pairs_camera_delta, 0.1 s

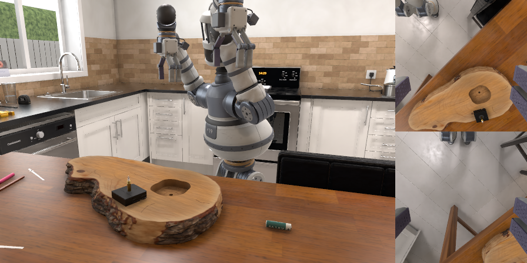R -110 -189 1096, 0 97 25, 47 22 -86, 120. L 86 -175 801, 0 97 25, 47 22 -86, 120. Camera 344, 0 -97 -25

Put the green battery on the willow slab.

R: position x=+0 y=+0 z=+0 | L: position x=+6 y=+14 z=-10 rotation rx=-1.0 ry=-2.1 rz=+0.0 grip=-40
